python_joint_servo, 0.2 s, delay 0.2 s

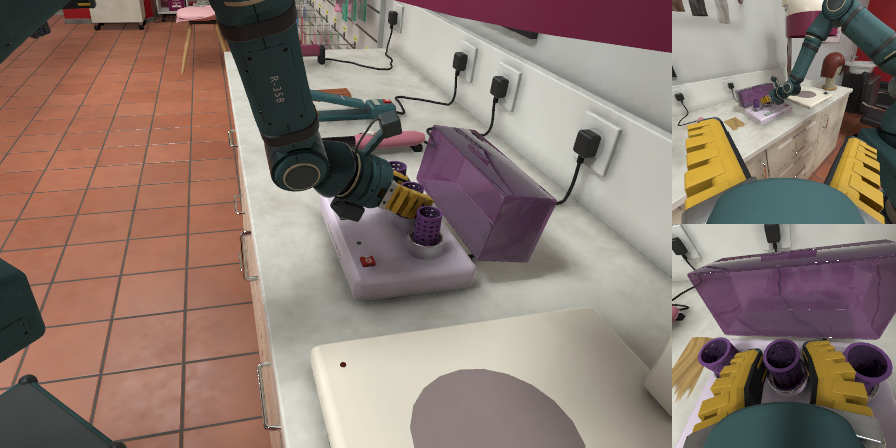R joints 26 34 -4 118 13 -46 159, 579 -467 948, 74 -48 -47, -54 -84 0, 40. L joints 12 22 -1 120 67 78 27, 460 98 1142, 2 -100 -7, -98 -1 -18, 87. Torso joints 114. Camera -20 -707 1304, 72 43 -54, 53 -85 3
right.servo_j([0.450, 0.598, -0.069, 2.055, 0.224, -0.801, 2.770])
right.gripper.move(0.040)
left.servo_j([0.202, 0.381, -0.026, 2.099, 1.161, 1.368, 0.475])
left.gripper.move(0.087)
torso.move(0.114)

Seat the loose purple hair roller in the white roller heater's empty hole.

right.servo_j([0.424, 0.487, -0.066, 2.149, 0.266, -0.780, 2.741])
right.gripper.move(0.050)
left.servo_j([0.202, 0.380, -0.026, 2.100, 1.161, 1.368, 0.475])
